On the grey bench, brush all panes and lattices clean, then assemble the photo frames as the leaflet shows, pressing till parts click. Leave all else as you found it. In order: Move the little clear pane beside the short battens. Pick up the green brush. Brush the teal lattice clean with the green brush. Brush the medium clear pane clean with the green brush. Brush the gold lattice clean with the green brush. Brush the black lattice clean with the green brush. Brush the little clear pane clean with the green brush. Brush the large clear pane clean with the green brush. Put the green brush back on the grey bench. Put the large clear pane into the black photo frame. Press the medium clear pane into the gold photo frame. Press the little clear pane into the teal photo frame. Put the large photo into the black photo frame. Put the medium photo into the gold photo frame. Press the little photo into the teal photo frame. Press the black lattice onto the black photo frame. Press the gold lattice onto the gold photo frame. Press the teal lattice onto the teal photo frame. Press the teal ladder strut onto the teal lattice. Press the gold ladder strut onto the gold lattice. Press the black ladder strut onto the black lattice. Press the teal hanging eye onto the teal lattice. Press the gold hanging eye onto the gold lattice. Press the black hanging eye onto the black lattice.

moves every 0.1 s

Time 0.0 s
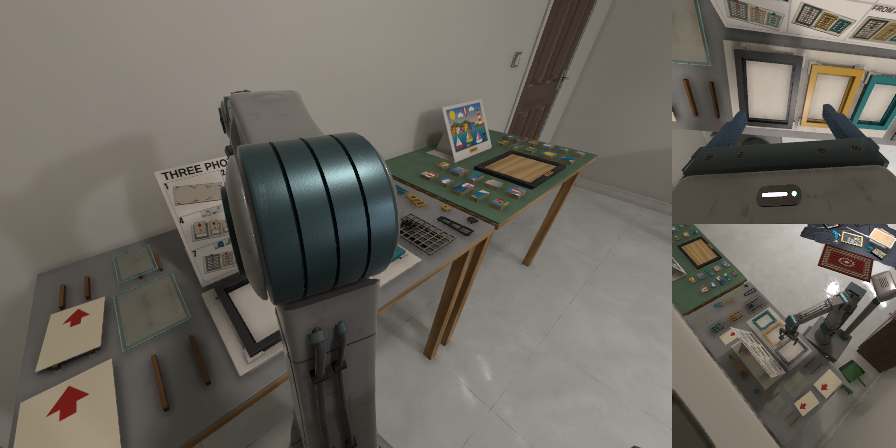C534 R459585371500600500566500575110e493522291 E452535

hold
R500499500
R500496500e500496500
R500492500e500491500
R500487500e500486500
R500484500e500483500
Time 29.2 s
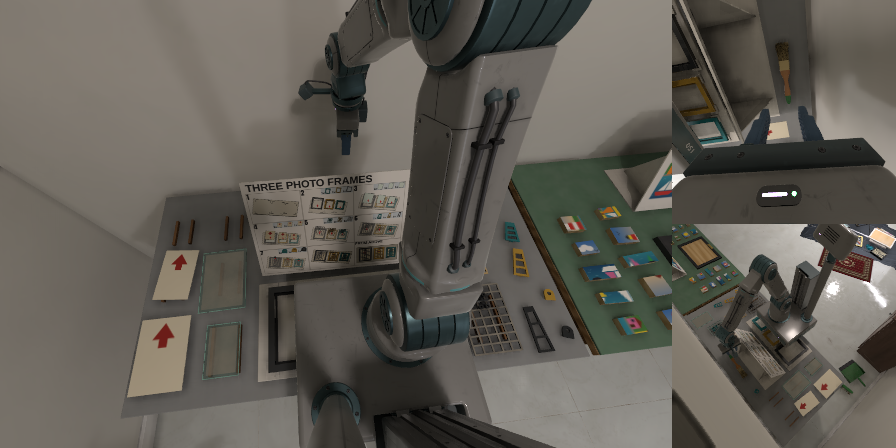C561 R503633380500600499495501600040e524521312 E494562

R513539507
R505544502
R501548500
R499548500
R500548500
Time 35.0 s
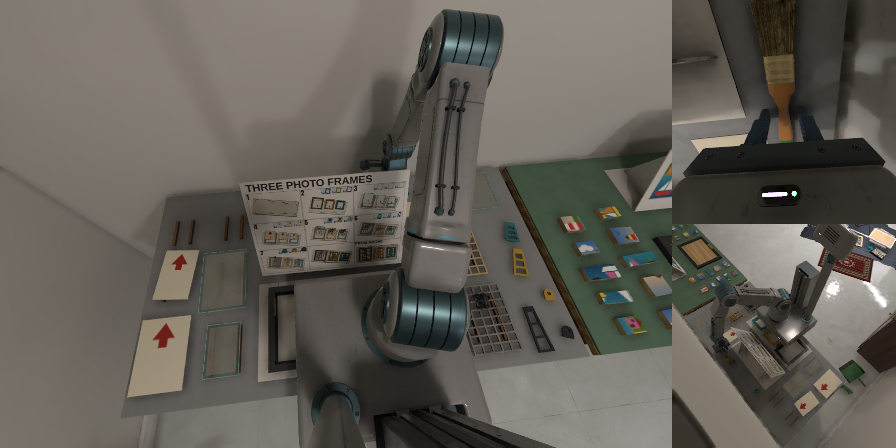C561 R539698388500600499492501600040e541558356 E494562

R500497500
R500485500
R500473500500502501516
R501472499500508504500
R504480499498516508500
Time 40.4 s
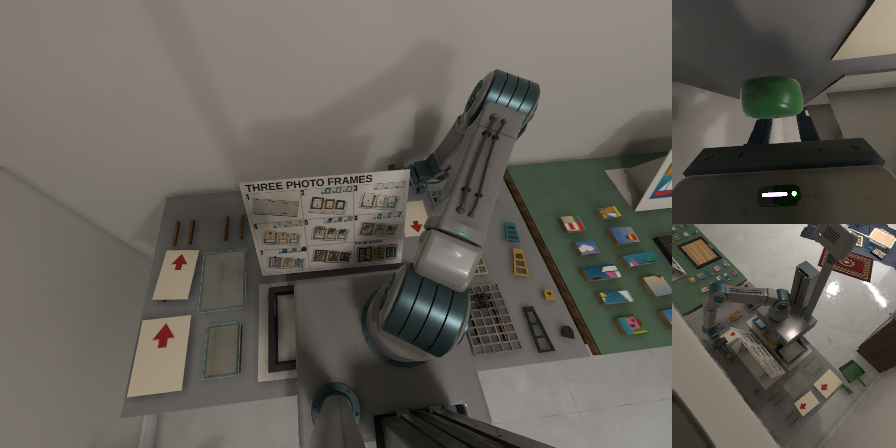C561 R524690387413548492509500400034e570581358 E494562

R501483500
R500494500
hold
hold
R509496499514495497500
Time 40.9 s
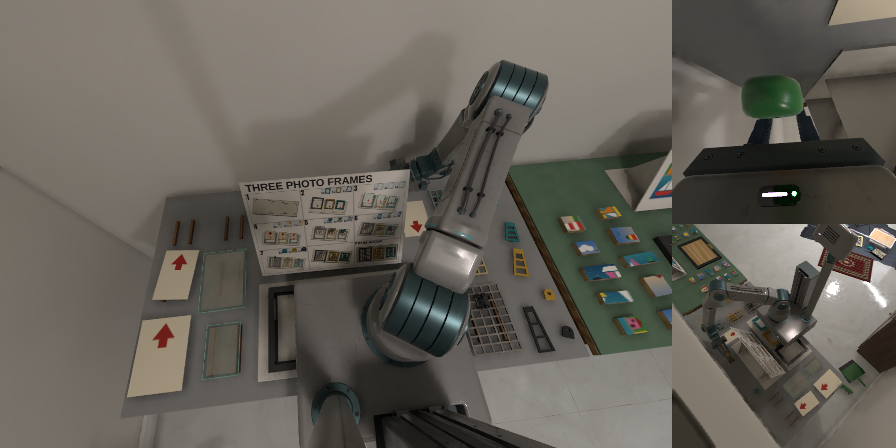C561 R524686387412548492509500400034e570578357 E494562

R518491499529490493500e507476486
R523489498535486490500e510470481
R523490498534485489500e512473480
R523490500533483489500e512476480
R524490500533482489500e512479480
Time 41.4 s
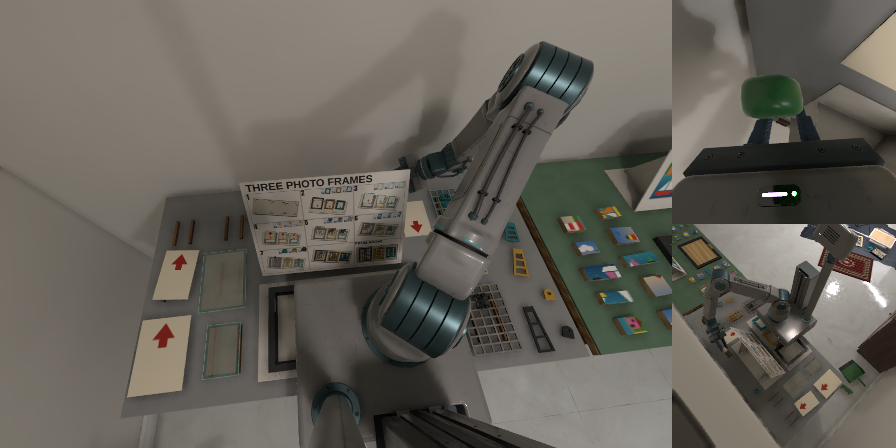C561 R533682387421561503531544416034e575565348 E494562

R524490499532481489500
R525491499530480489500
R525491500529478488500
R525491500529476487500
R525491499528475487500
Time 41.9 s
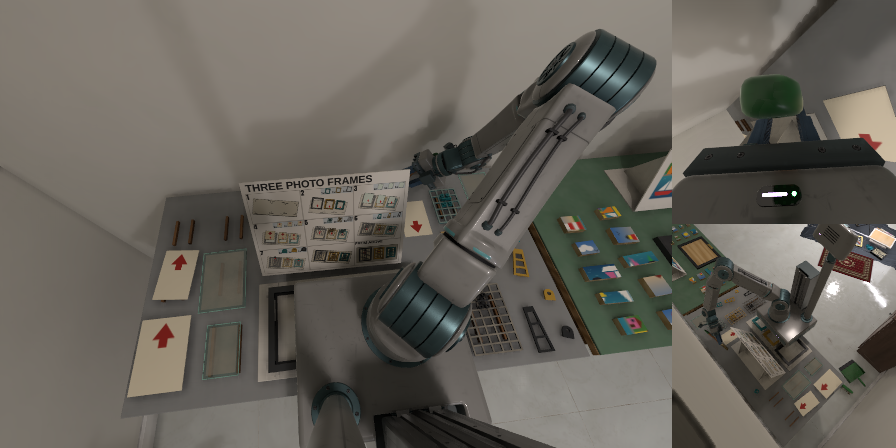C561 R547677387432572514568569474034e582557337 E494562

R525492499526474488500
R525493498524473488500
R525493498524472488500
R526493497523471488500
R526494496521470488500
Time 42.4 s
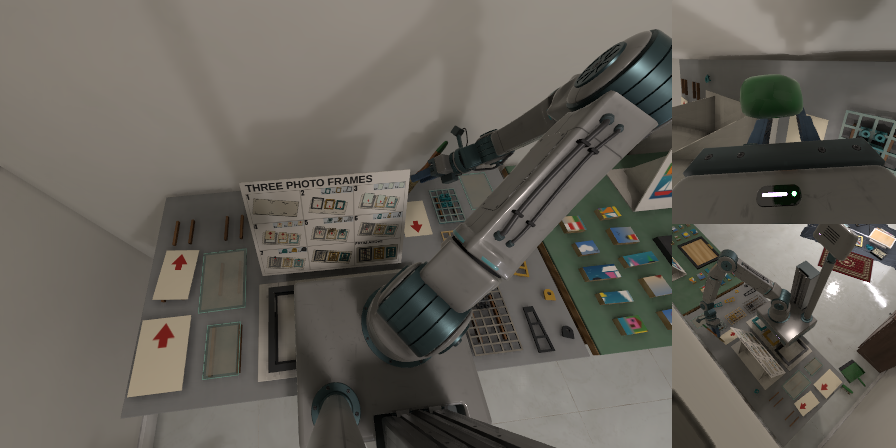C561 R560673386441579517578550539034e587553328 E494562

R525495495520469489500
R525495493519468490500
R525496491518467491500
R525497490516466492500
R524497489515465494500
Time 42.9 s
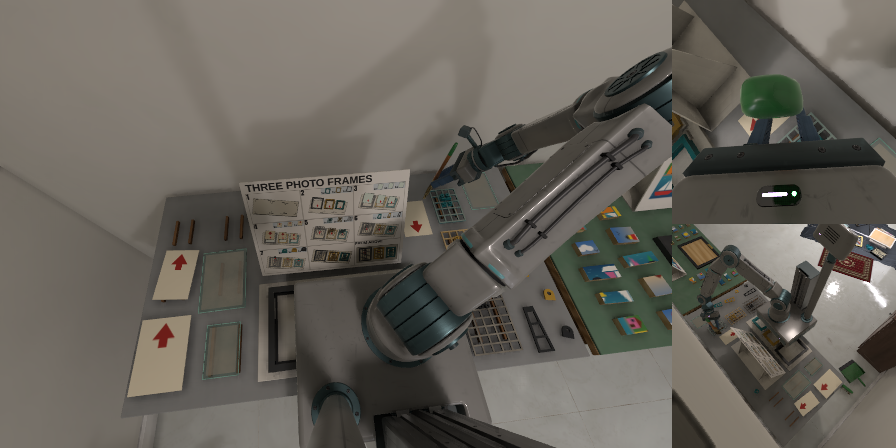C561 R573671382447584512545516588034e593553322 E494562

R524498486514464495500
R524499484513464497500
R522499483511466498500
R513499489506478499500
R504500496
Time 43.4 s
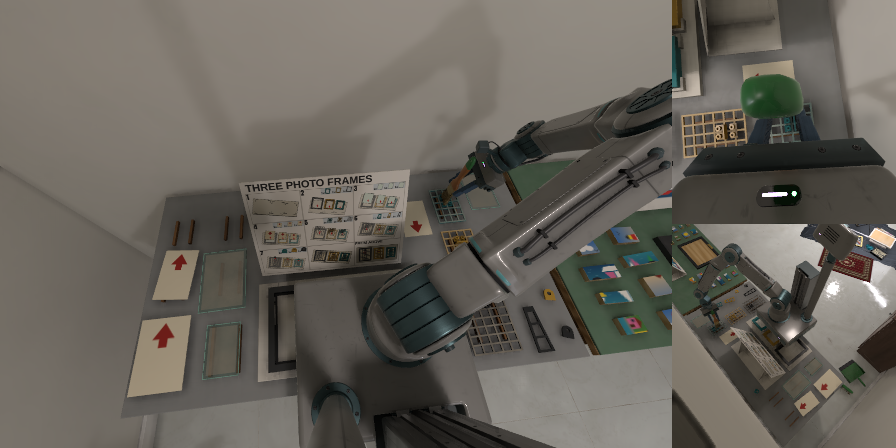C561 R584670375448585500492495600034e599556317 E494562

R500500500
R500500500500500500500
hold
hold
hold
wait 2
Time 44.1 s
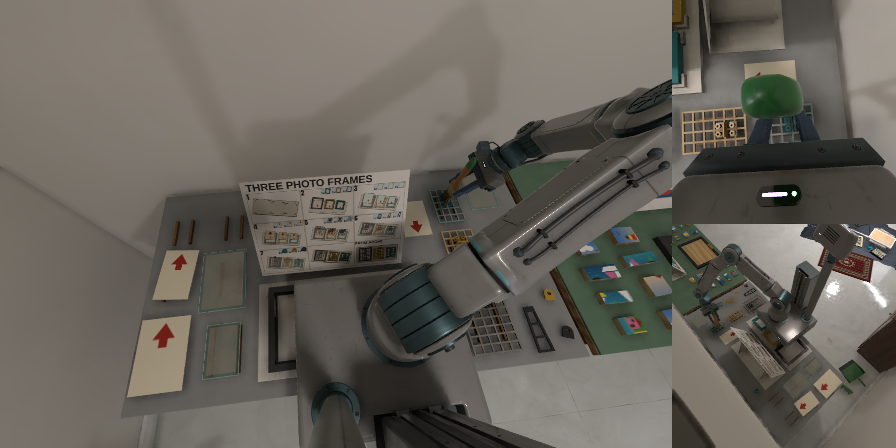C561 R584670375448585498489495599034e599556317 E494562

R500506485501500500500e501497494
R500512473
R500517483
R499519503
R499517511
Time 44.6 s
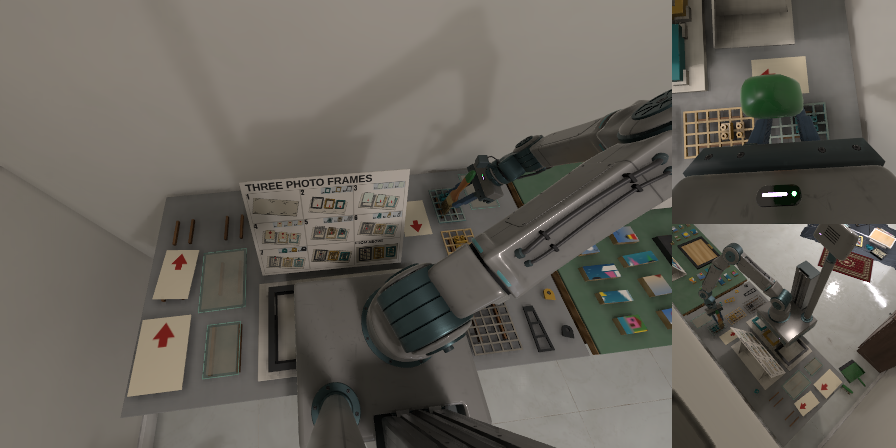C561 R584675369448585500489494599034e601558317 E494562

R499511508
R500505503
hold
R500502501
hold
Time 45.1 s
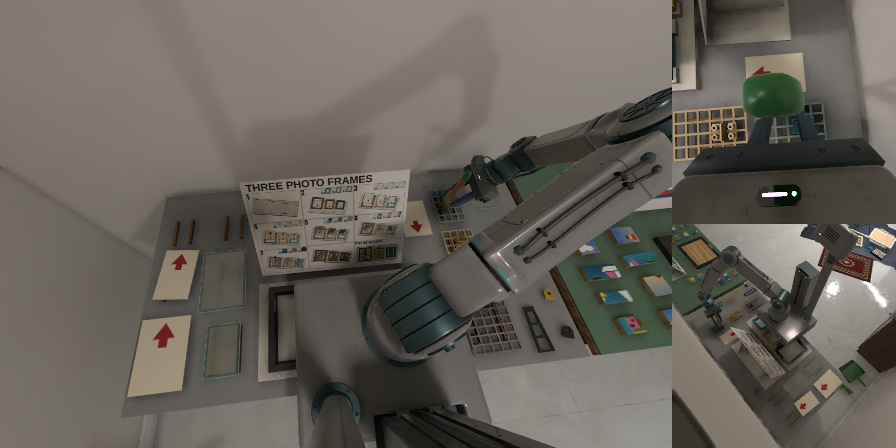C561 R584679372447585499489495599034e602561318 E494562

hold
R500498499
R501495496
R502495485
R502498478
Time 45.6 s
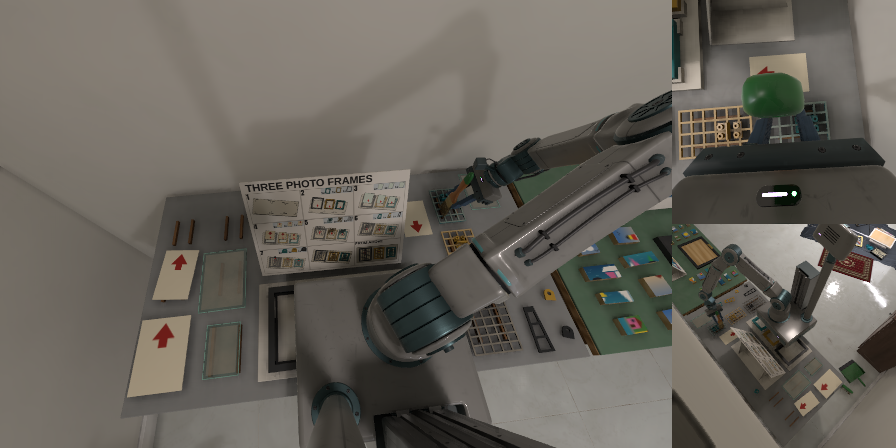C561 R585677369448585499489494599034e602559316 E494562

R500503495
R498506520
R495505538
R495502541
R495501542
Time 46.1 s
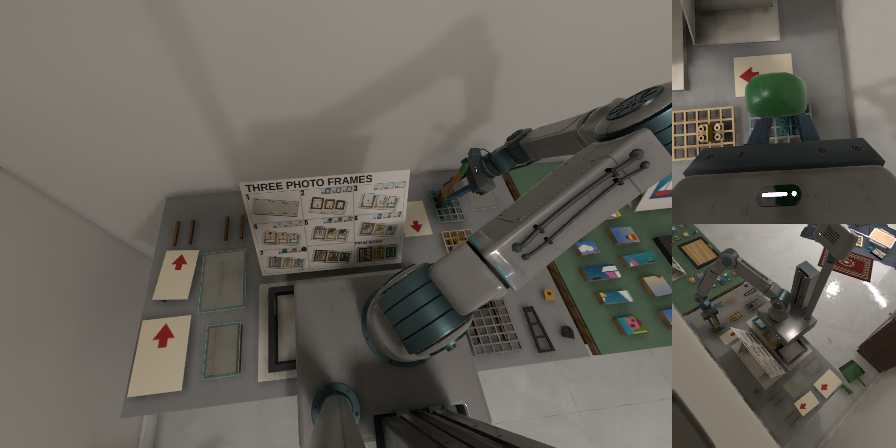C561 R583679380448585499488495599034e601563322 E494562

R496501542
R495498541
R496495532
R500493502
R504494468
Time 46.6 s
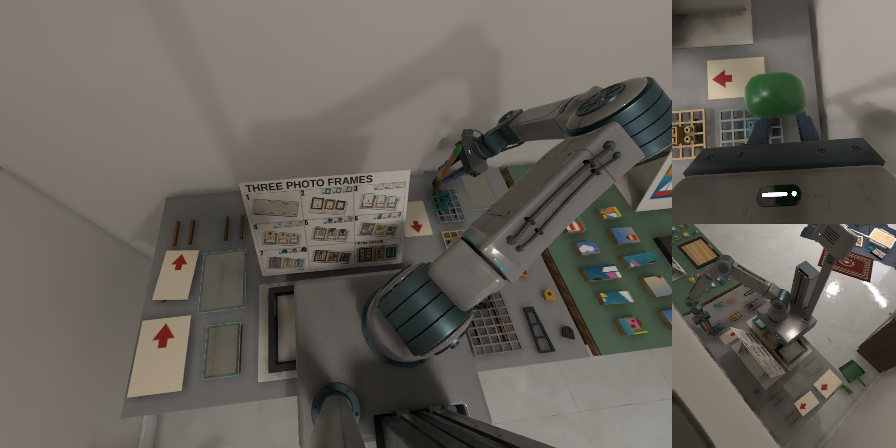C561 R582677391448585499489494599034e598568330 E494562

R506496449
R506498447
R505502448
R505504454e505487476
R502506483
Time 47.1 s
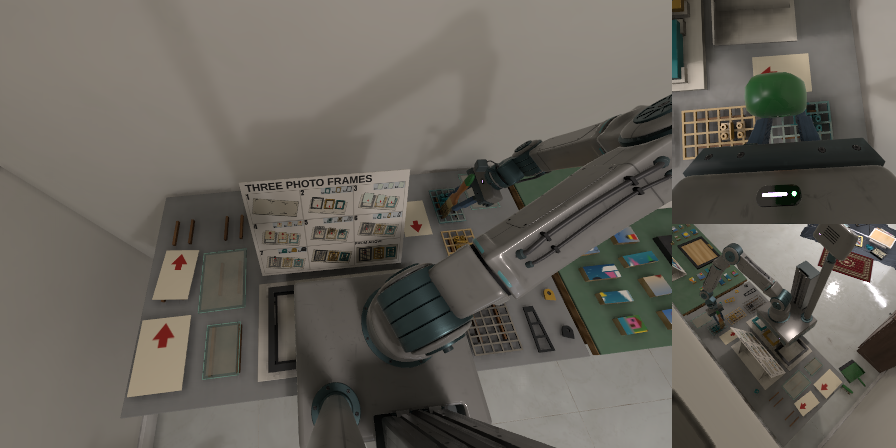C561 R585677366448585500489494599034e602558315 E494562

R498507516
R495506538
R496502542
R495501542
R495501542
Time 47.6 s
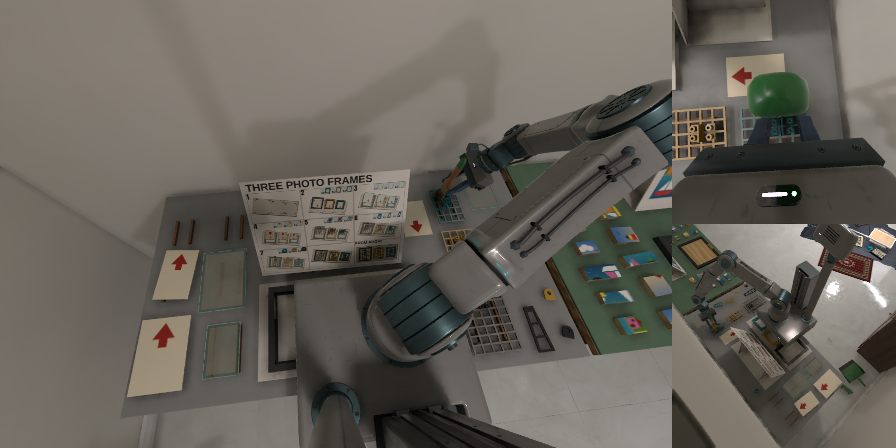C561 R583679382448585499489494599035e600565325 E494562

R495498541
R496494533
R499493502
R503494469
R507496449
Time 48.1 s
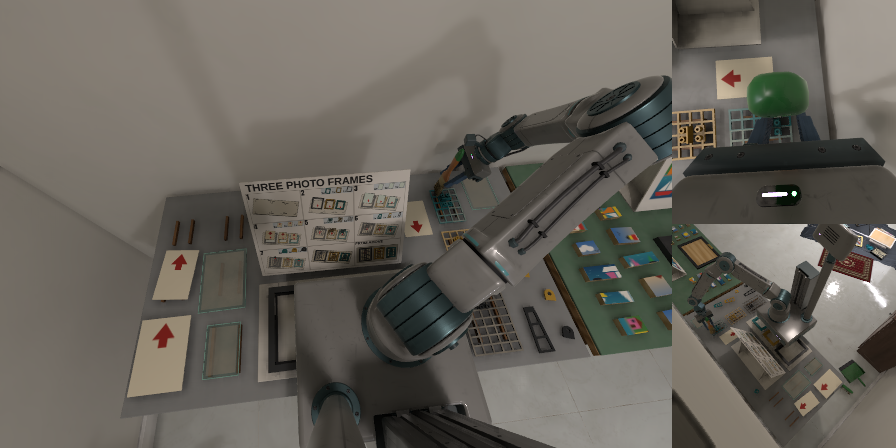C561 R583676386448585500489494599035e598565327 E494562

R507498447
R505502448
R505504454
R502506483
R498507516
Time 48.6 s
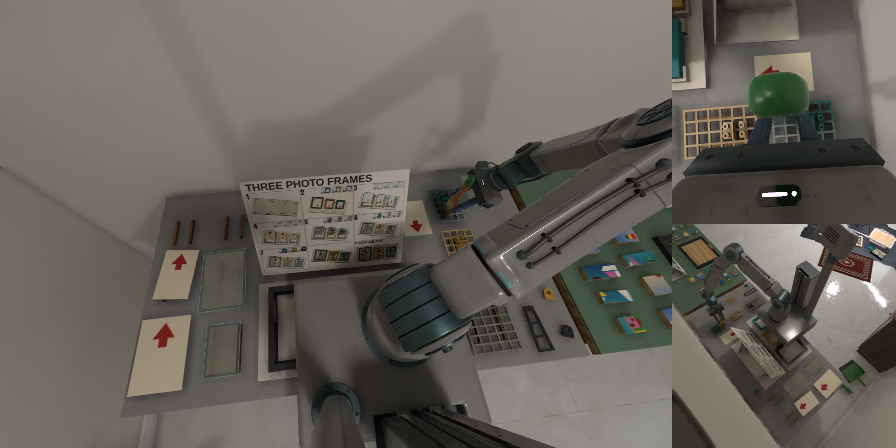C561 R585678368448585500489493599035e602559315 E494562

R495506538
R495502542e492514528
R495501542e491514527
R495500542
R496497540
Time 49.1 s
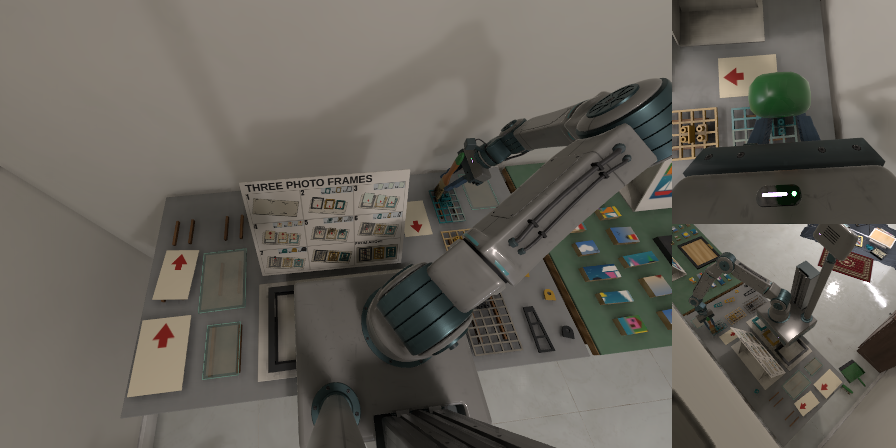C561 R582679388448585499489494599035e599566327 E494562

R496495536
R497495522
hold
R500499501
hold
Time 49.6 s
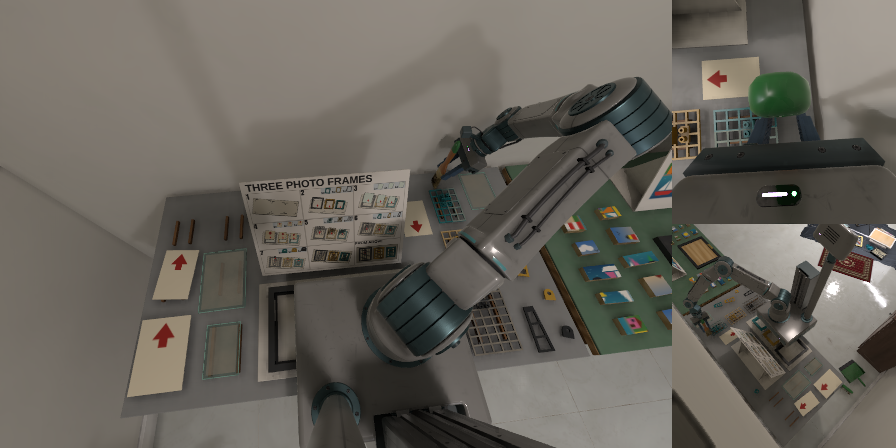C561 R581677396448585499489494599035e597569332 E494562

R500499497
R502498479
R505496459
R507497448
R506499447
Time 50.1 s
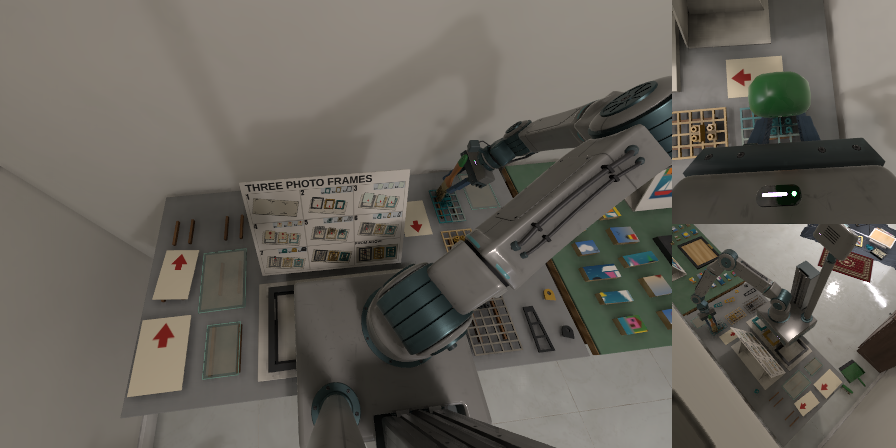C561 R583676383448585500489493599035e599563324 E494562

R505502449
R505504454
R502506483
R499507516
R496505538
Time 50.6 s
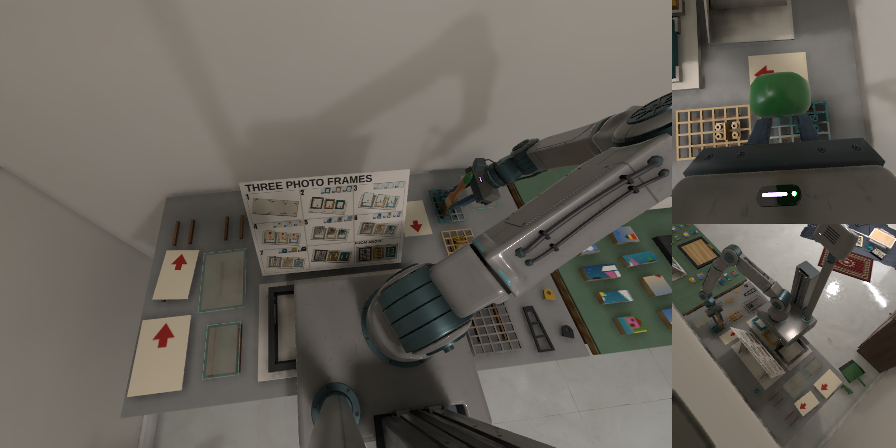C561 R585678370448585499489494599035e602560317 E494562

R495502542
R495501542
R495500542
R495497540
R496494532
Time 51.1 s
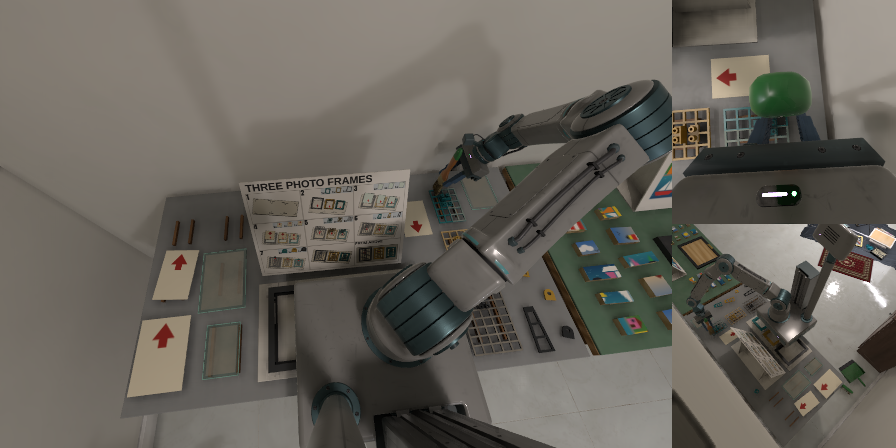C561 R582678392448585499488494599035e599568329 E494562

R500493502e496494501
R504494469
R506496449
R506498446
R505502448
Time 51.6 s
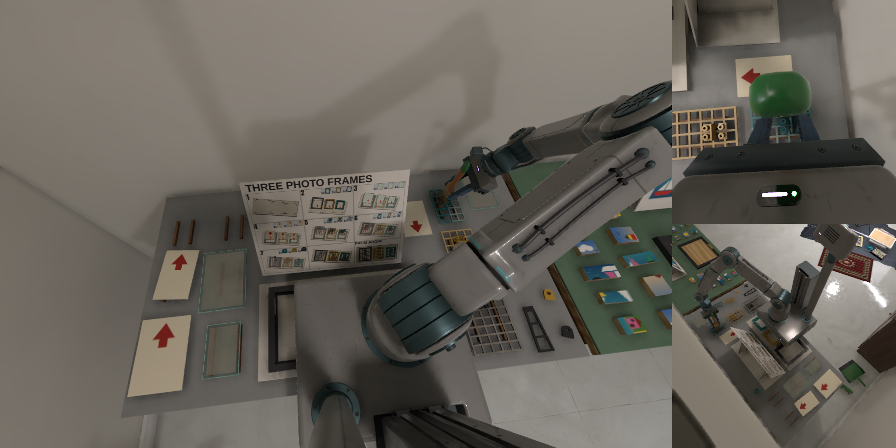C561 R584676375448585500489493599035e600561321 E494562

R505504454
R502506483
R498507516
R495506538
R495502542
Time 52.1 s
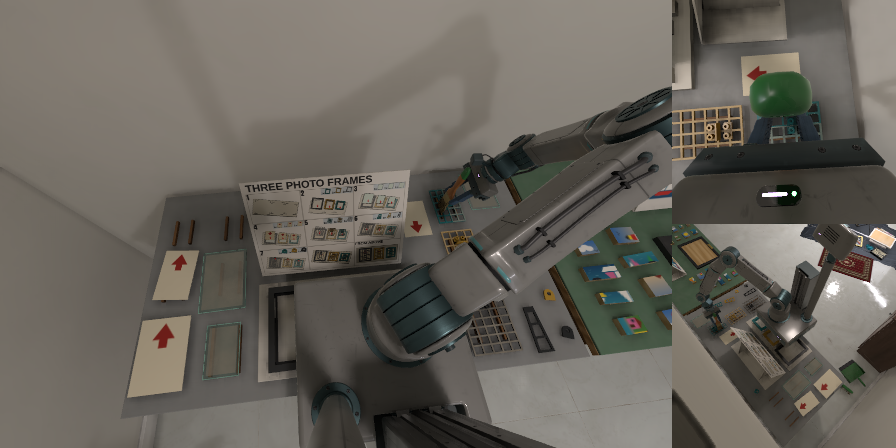C561 R584679376448585499488495599035e602562319 E494562

R495501542
R495500542
R496497540
R496493533
R499484508
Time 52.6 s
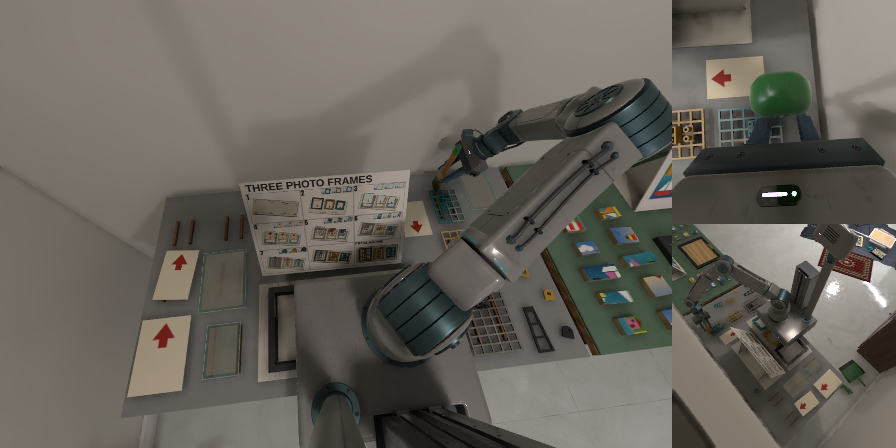C561 R582678394448585499489494599035e598569330 E494562

R502479481
R505481466
R504489465
R504495467
R503497469
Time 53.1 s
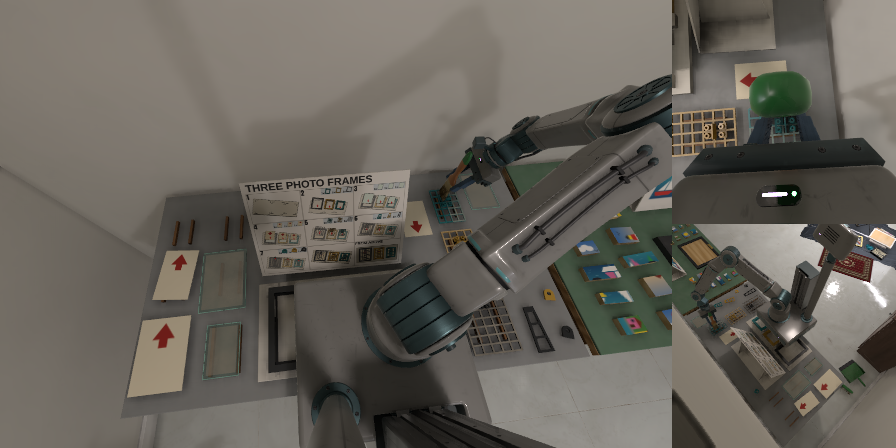C561 R584671378448585499489494599035e598558320 E494562

R502497480
R501499493
hold
hold
hold
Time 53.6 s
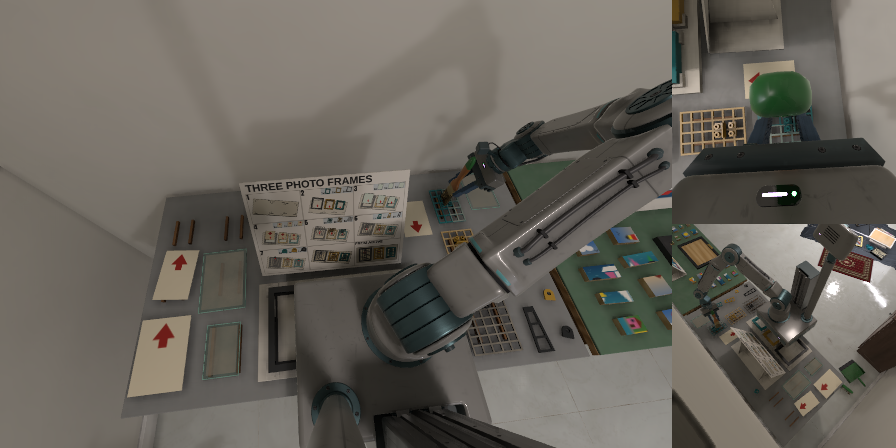C561 R584670375448585499489494599035e599556317 E494562

R511502493501500498500e499497497
R523504486501500495500
R529505482501500494500
R527506482501500494500
R518508485501500496500
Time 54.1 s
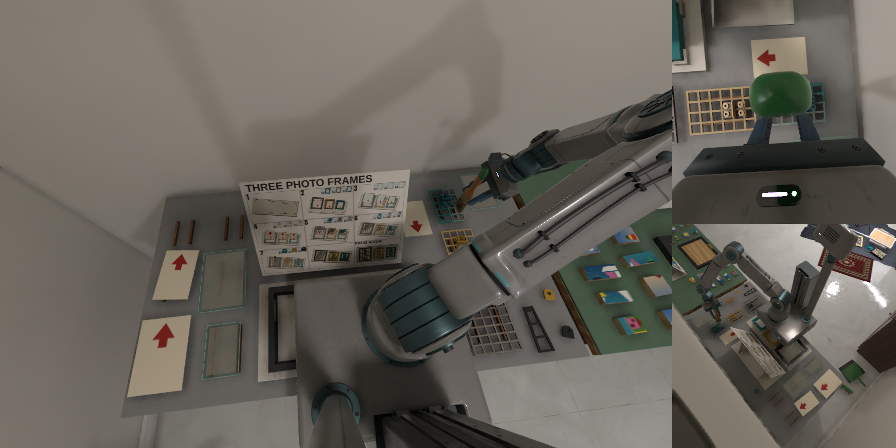C561 R596673368455589501488493599035e600555314 E494562

R508509487
R501511492
R500513500
R498512515
R497509529
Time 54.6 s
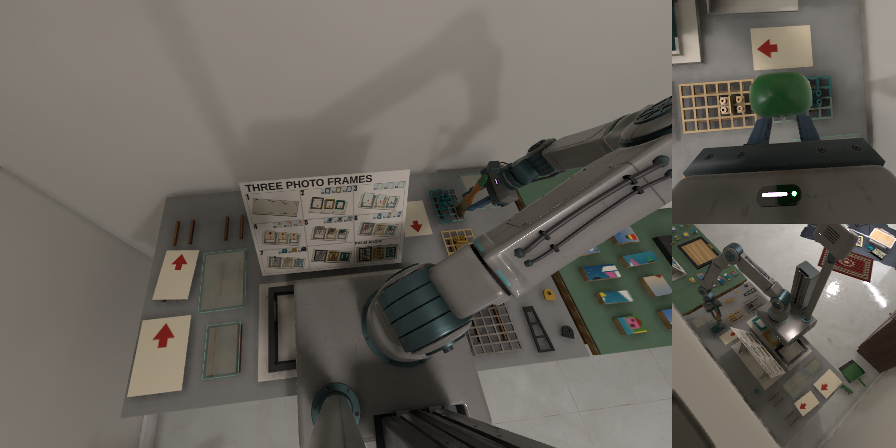C561 R596678370455589501488493599035e602558314 E494562

R495505538
R495502540
R495502542
R495501542
R495498540501500499500
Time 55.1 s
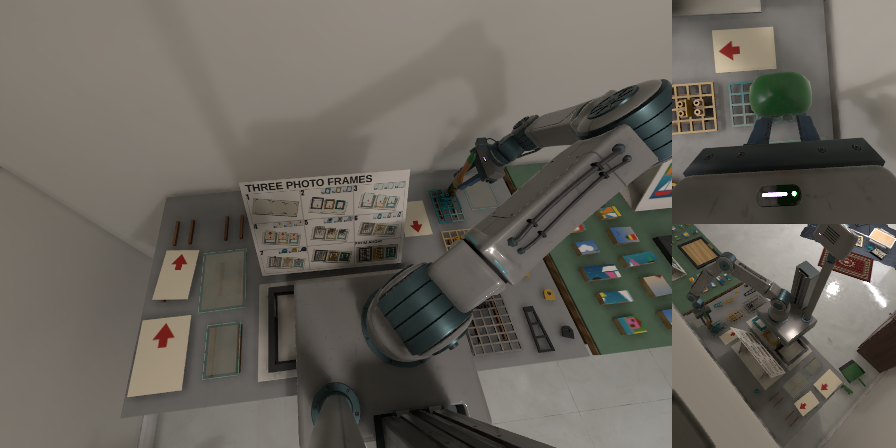C561 R594679390455589500488493599035e599566327 E494562

R496495532
R500493502
R503494469
R506495449
R506498446
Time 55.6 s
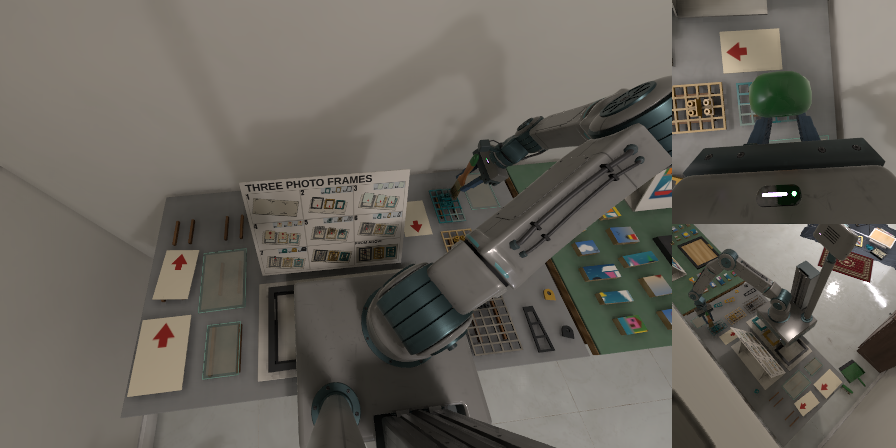C561 R594676382456590502488492599035e599563324 E494562

R506502448
R505504454
R502506483
R498507516
R495506538
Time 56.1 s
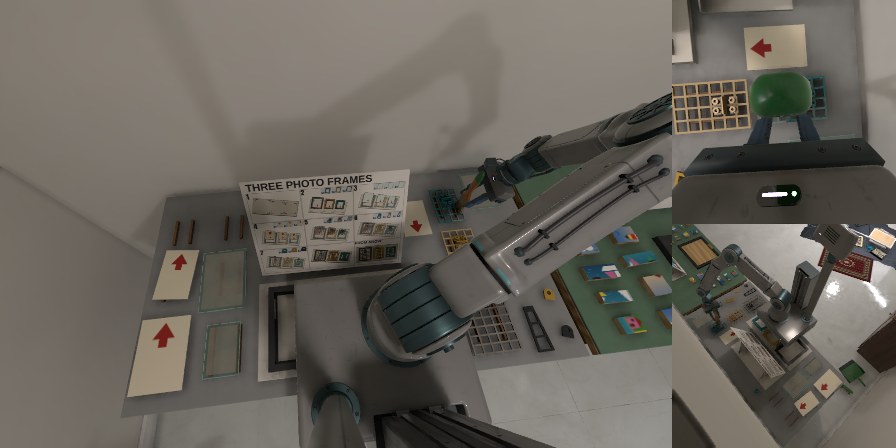C561 R595679373455590501488493599035e602560316 E494562

R495502542
R495501542
R496501542
R496498540e490514525
R496495532
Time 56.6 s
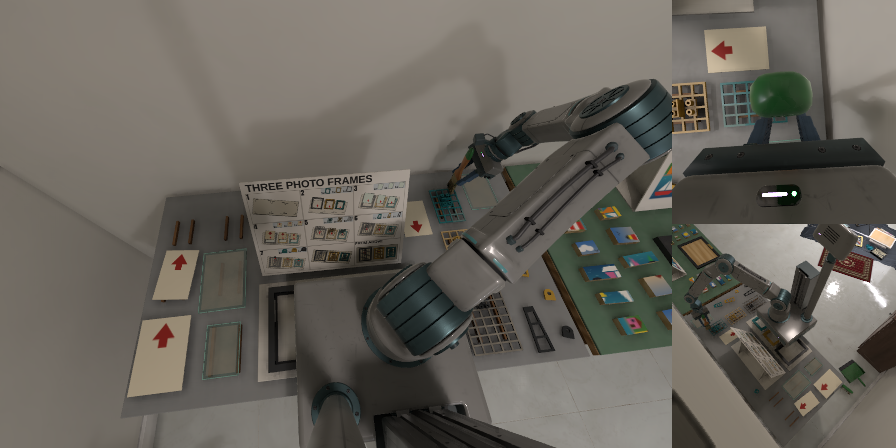C561 R593678394455590501488493599035e598568329 E494562

R499493502
R503494469
R507495449
R506498447
R505502448
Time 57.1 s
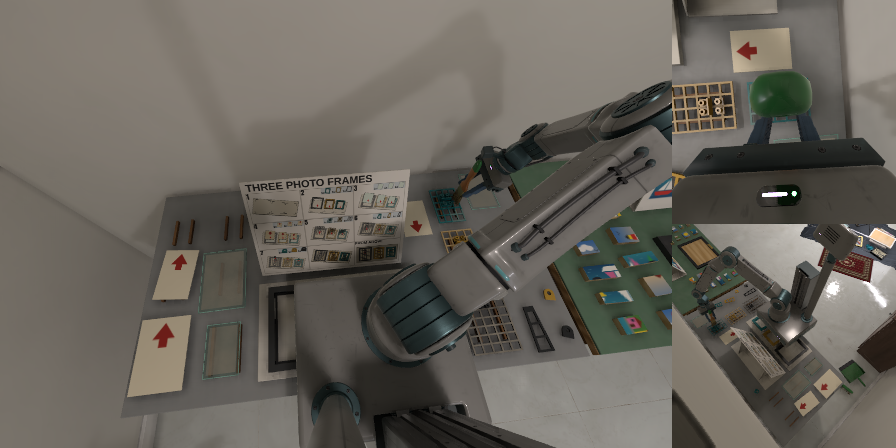C561 R595676379456590502488492599035e600560320 E494562

R505504454
R502506483
R498507516
R495506538
R495502542
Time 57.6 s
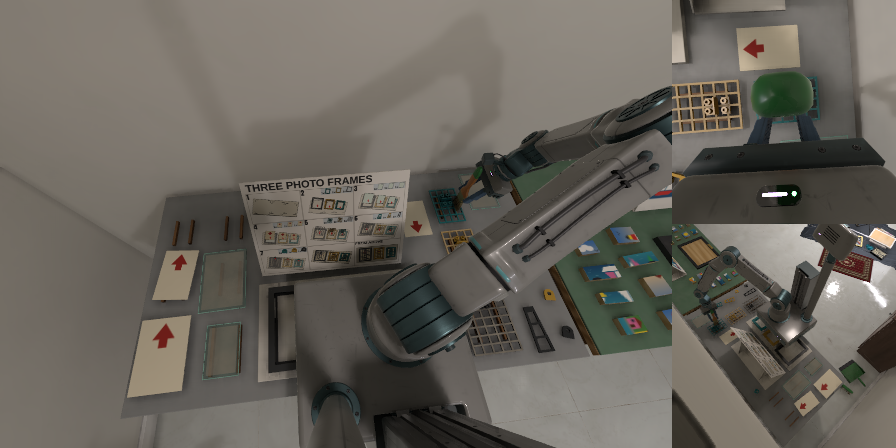C561 R595679377455590500488494599035e601561319 E494562

R495501542
R496501540
R497501526
R499501511
hold
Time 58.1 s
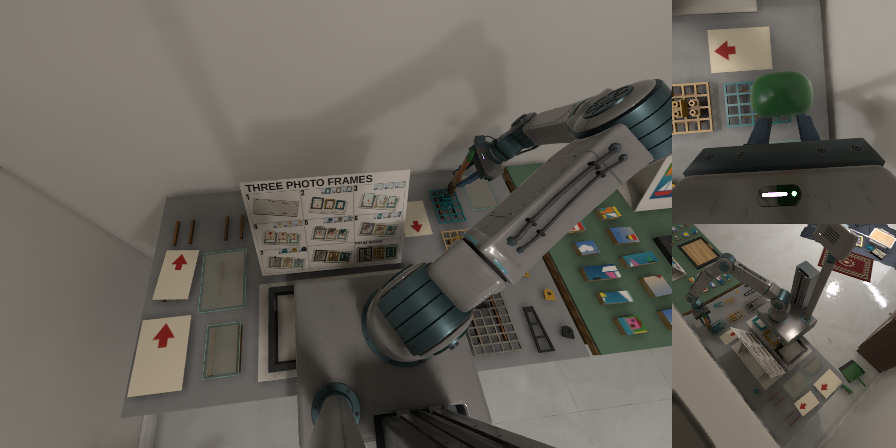C561 R594679390456590501488493599035e599567328 E494562

hold
R498498515
R497494523
R500493502
R504494469
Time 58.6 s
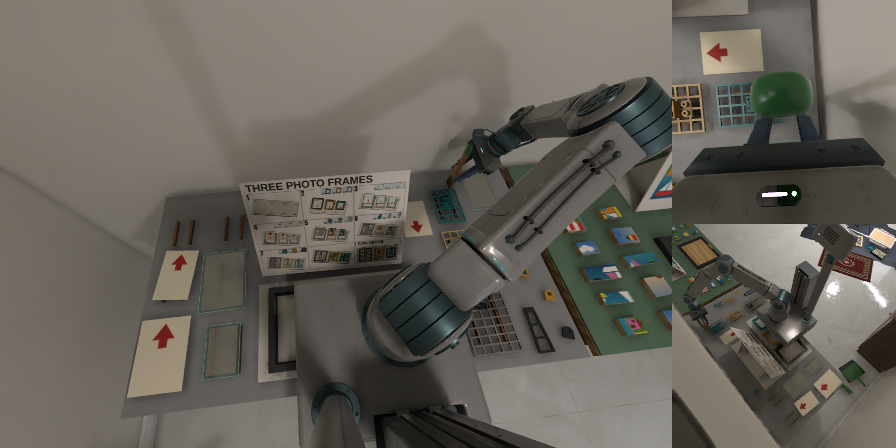C561 R593677392456590501488493599035e598568329 E494562

R507496448
R506498446
R505502448e506482472
R505504454e505487477
R502506483
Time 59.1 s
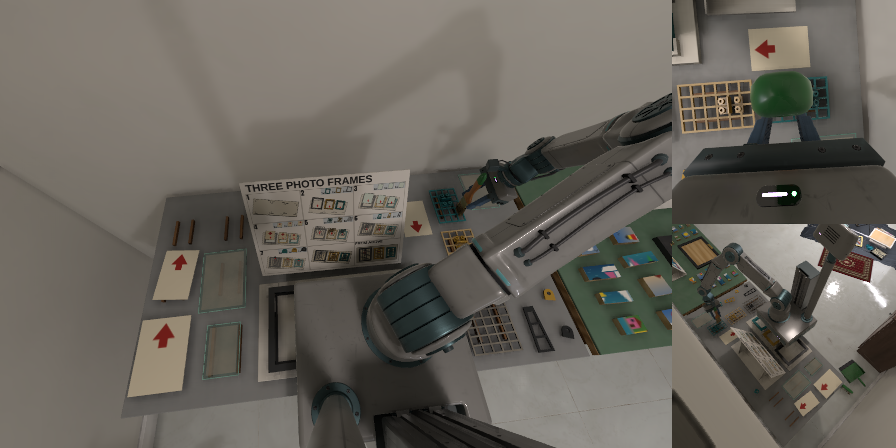C561 R596678368456590502488492599035e601558315 E494562

R498507516
R495506538
R495503542
R495501542
R496501542
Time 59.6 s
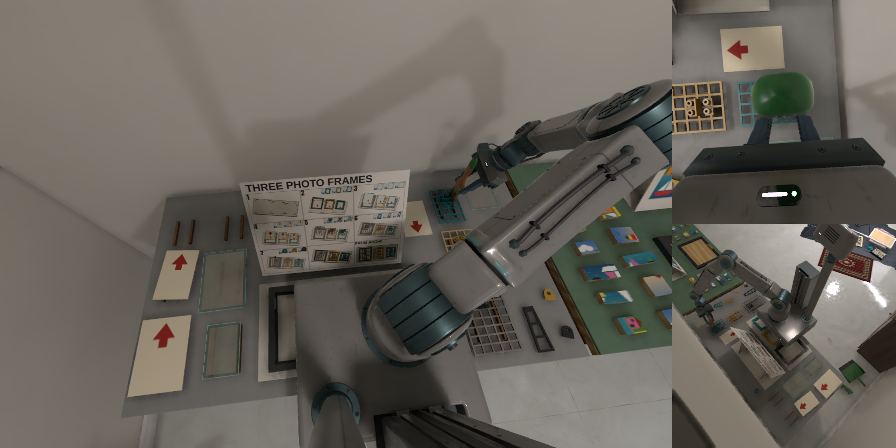C561 R594679386455590501488493599035e600564324 E494562

R496498541
R496494533
R499492502
R503494468
R507496449
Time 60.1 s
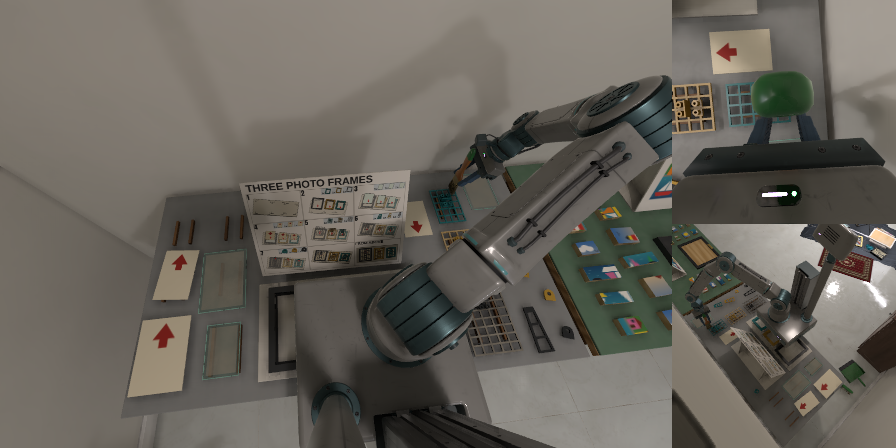C561 R594677387456590501488493599035e598565327 E494562

R506499447
R505502448
R505504454
R502506483
R498507516
